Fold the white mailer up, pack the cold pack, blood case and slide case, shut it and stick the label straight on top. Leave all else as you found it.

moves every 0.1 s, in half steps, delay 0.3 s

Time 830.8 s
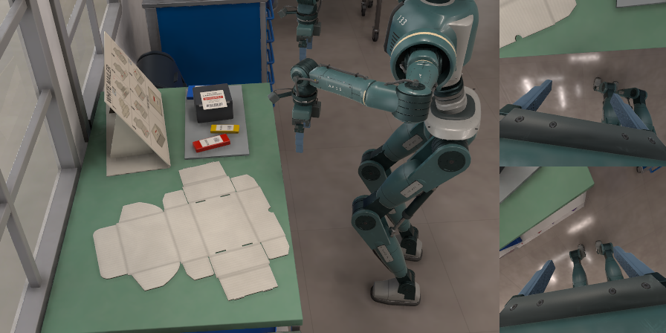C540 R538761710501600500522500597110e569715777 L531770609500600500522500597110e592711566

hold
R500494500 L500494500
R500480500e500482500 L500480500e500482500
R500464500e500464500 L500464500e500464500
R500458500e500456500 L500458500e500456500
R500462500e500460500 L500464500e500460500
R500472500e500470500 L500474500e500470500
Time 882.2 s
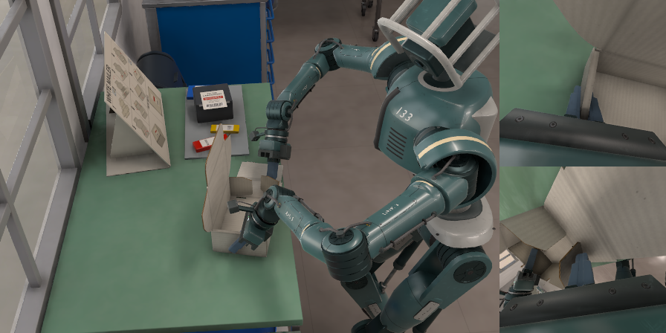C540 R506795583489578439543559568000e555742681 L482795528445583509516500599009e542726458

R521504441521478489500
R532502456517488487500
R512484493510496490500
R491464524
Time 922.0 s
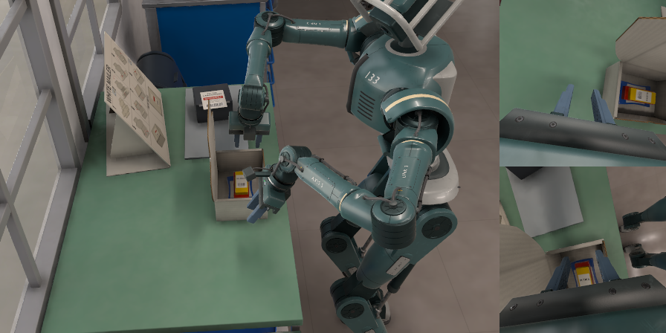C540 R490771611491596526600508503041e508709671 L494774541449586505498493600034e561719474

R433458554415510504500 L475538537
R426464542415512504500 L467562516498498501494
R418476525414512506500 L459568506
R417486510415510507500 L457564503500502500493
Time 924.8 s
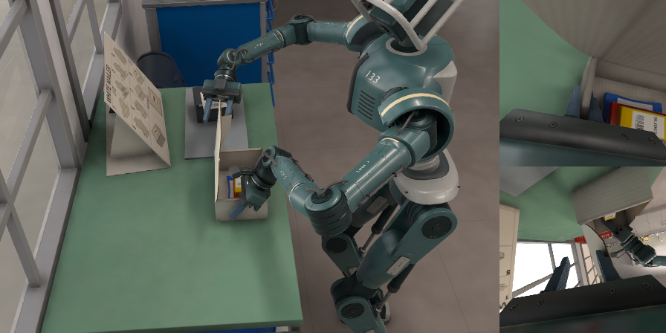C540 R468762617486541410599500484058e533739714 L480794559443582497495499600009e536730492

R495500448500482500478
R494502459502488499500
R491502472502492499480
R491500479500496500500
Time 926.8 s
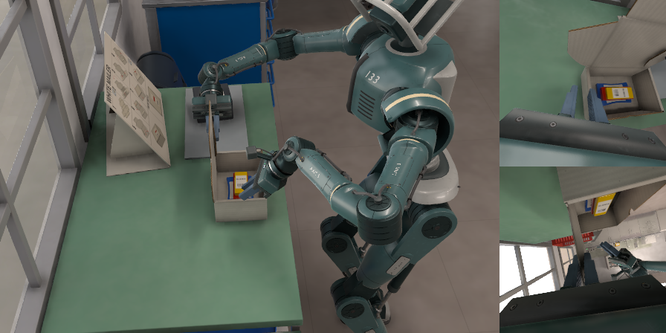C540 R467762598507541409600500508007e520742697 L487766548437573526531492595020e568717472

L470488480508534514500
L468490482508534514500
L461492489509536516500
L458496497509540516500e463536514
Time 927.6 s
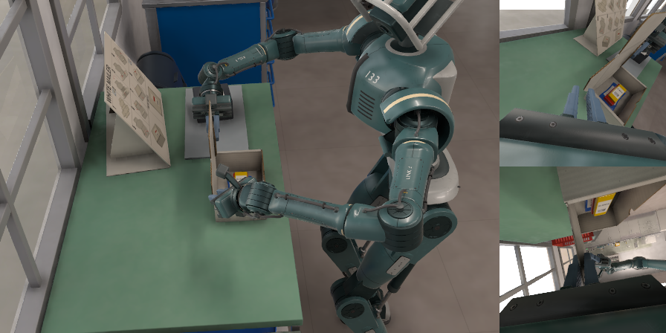C540 R467762598507541409600500508007e520742697 L470759538451551570579493561015e566724473

L484518548503512508500
L495516539
hold
hold
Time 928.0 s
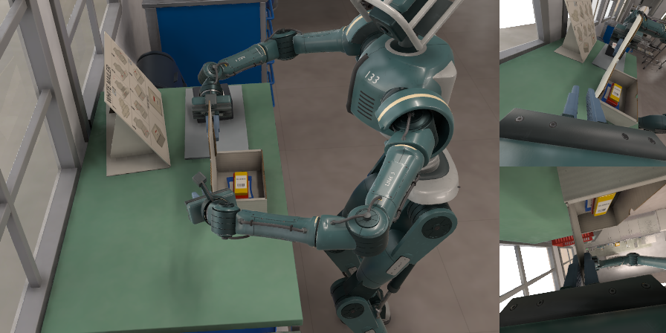C540 R467762598507541409600499508007e520742697 L462760543466541585593498537015e553732480

hold
L528500497498500501511
L555500496498500501523
L551500501500504503500
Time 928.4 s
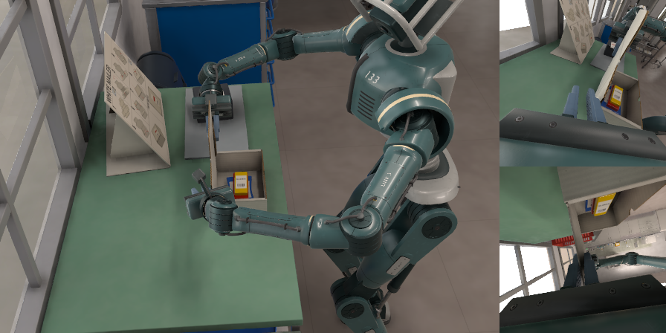C540 R467762598507541409600500508007e520742697 L461761546466541585593499538015e553732480

L534500512500508503525
L522500529500514500500
R496502501500504500500 L516502541500520500516
L506502551500522500500e460504520
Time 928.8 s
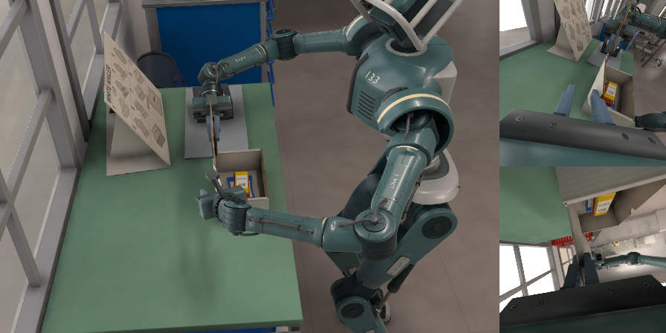C540 R468762598508541409600500509008e520742697 L470761546467541585593501536040e560731476

L498502557499524498488e449504529
L492500559500524500500e446508534
L491500554502522499473
L490500543500514500500
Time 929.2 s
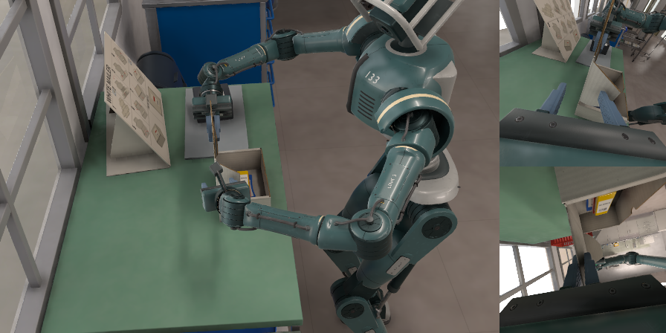C540 R468762598508541409600500509008e520742697 L473761554477541588597501525060e556732478

L488500530500508500477
L490500520500504500500
L494500515500502500482
L495500514
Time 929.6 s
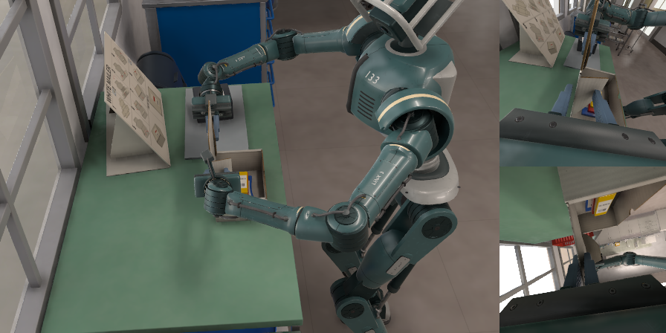C540 R467762598507541409600500508007e520742697 L471761566492541591600501508029e544734486

R499500498 L497500510
hold
L498500507500498500509
L499500506
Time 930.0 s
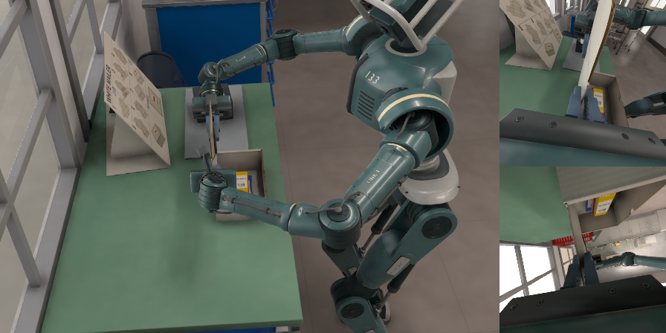C540 R467762598507541409600500508008e520742697 L470761568494541591600500506007e542734488

L499500498500498500515
L501496484
L502490470500500500508
L504478446
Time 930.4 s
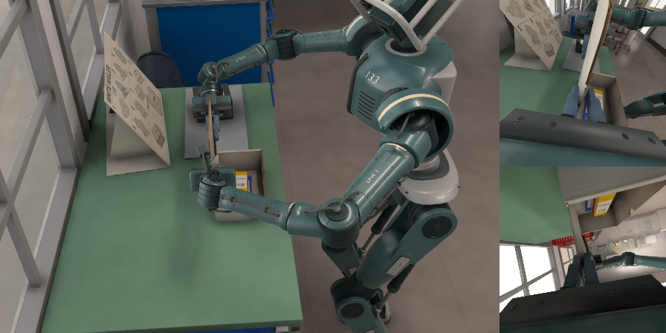C540 R467762598507541409600500508007e520742697 L470761569494541591600500506021e542734488

L503466425498498501497e526478475
L490460427492498503500e511466484
L469456443485500504489
L443454465478500504500
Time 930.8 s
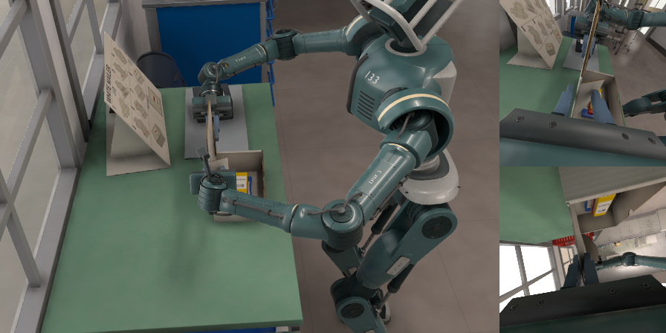C540 R467762598507541409600500507007e520742697 L470758562494541591600500507033e544733486

L429450486475498504500
L448444527474496505500
L475442567471496505500
L493454593471498505500e473444533
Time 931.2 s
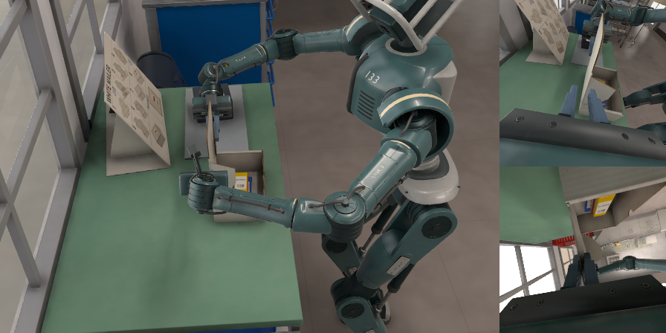C540 R467762598507541409600500507007e520742697 L464749549492550586600504507021e542726486

L500472606472498506496e468448540
L503490606472496506500e467460546
L502498604472496506495e467456556
L502500602474498505500
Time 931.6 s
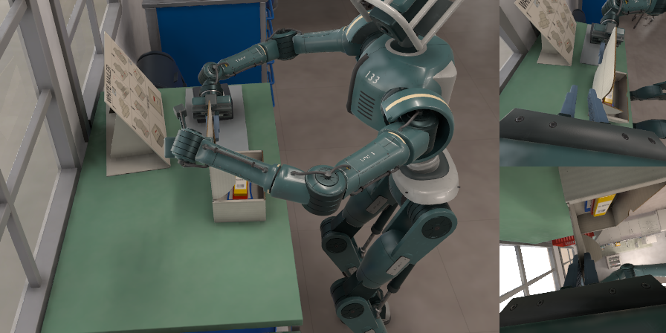C540 R467762598507541409600500507007e520742697 L456737564488569572599510508021e531712497

L503498593476498505500
L504500558485498504500
hold
hold
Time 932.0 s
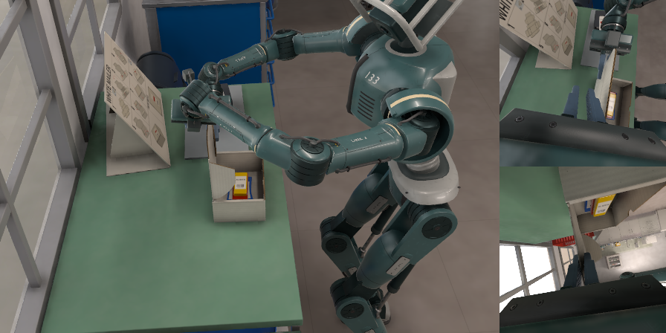C540 R467762598507541409600500507007e520742697 L457736584484580558599515507015e525705507

hold
L520500503498504501510
L538500506496508501524
L538498504493504498500
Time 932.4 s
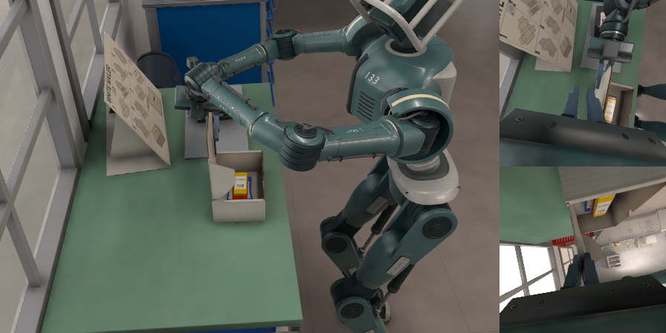C540 R467762598507541409600500507007e520742697 L457736591482584552598517507015e522702513

L531500501494500495524
L523510500493500490500e501488502
L518520501492500486519
R492498503499504498495 L517534502490500480500
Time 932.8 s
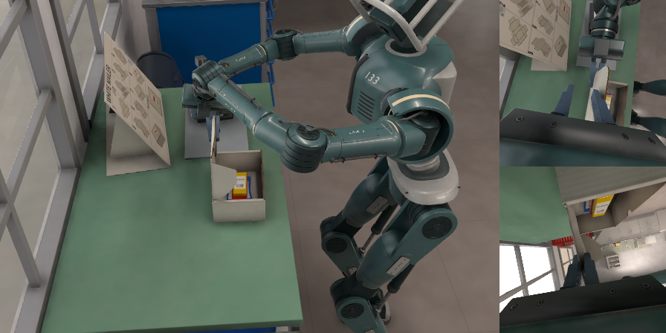C540 R468762598507541409600500508008e520742697 L464736592483585549598517504042e524701511

R492498503499504498495 L516546501489500479509
R492496503500504497495 L510554500485500484500
R492498503500504497505 L510554500483500488500
L507538500
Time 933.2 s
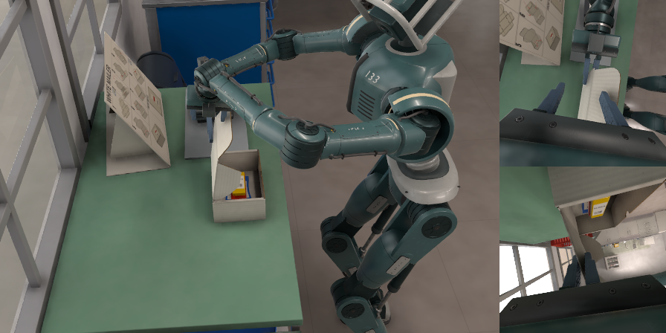C540 R468763598508541409600501509009e520742697 L467740592492589544600507504069e522701514

R495498504500504497512 L500518500496500498500
R496496511500502497500
R499490521499500498509
R498478547 L499508498
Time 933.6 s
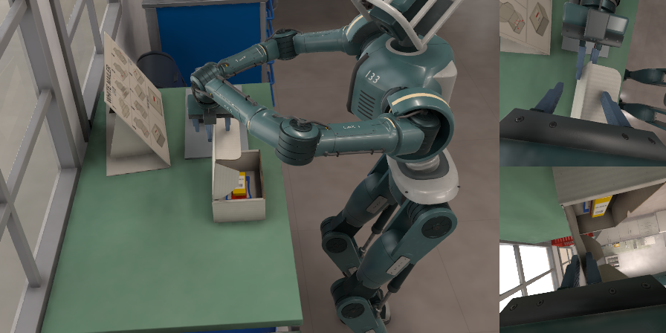C540 R468762598507541409600500508018e520741697 L469748593498593537600500503070e520702517

R498468570
R491472564
R482492542500500500487
R467528513
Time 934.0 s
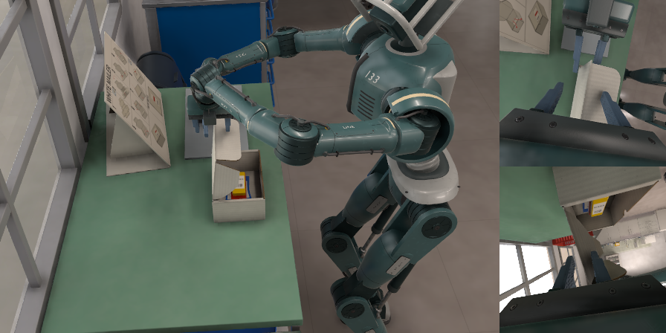C540 R467760604507541409600499508031e522740701 L469748593499593536600500503070e520702517

R460560490500500500483
R467578473502496499500
R475580461503494500491
R486578445507490502500
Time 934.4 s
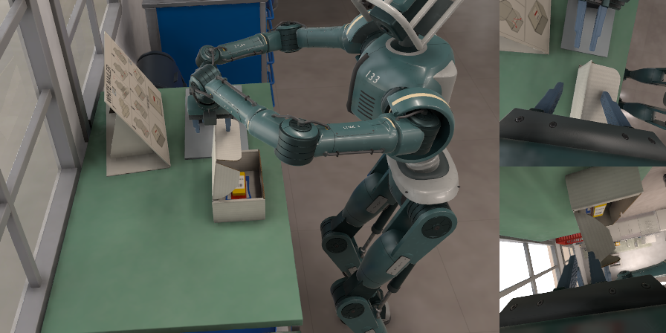C540 R463758613507541409600500507018e523740703 L469748593499593536600500503070e520702517

R494574436510486503500
R496546452507490502500
R500520480
R499506496
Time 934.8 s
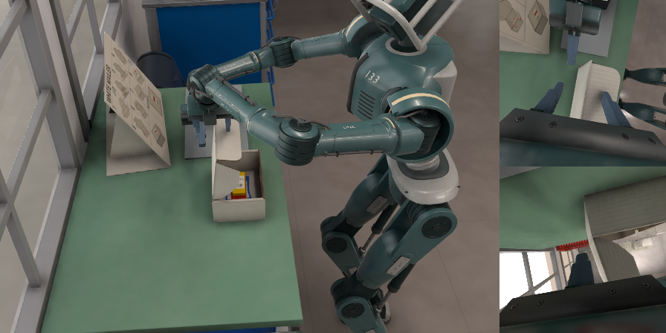C540 R458778603513544411599500514000e516746684 L469748593499593536600500503070e520702517

hold
hold
hold
hold
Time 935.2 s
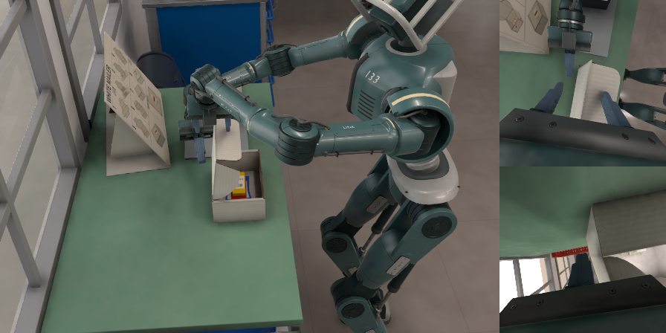C540 R458782598515546412598500517000e515747681 L469748593499593536600500503070e520702517

hold
R501498502
hold
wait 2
R511512481500496500500
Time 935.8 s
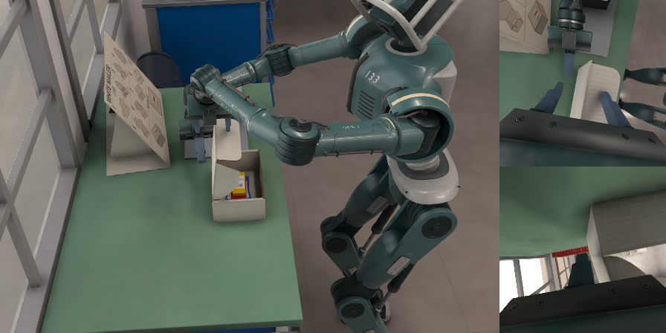C540 R458782599515546412599500517000e516747682 L469748593499593536600500503070e520702517

R523520467500494500500 L499510498498500501493
R524518472 L512522499494498499500
R518510484 L529536498489494499486e504492495
R510506493 L537540499486496501500
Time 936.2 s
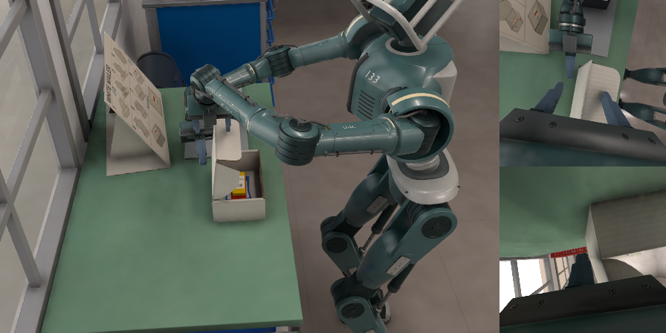C540 R461784595517546413598500519000e516748680 L469748593499593536600500503070e520702517

L538540501486498501496
L538542501483498501500
L534546502482500503500
L528548501481500512500
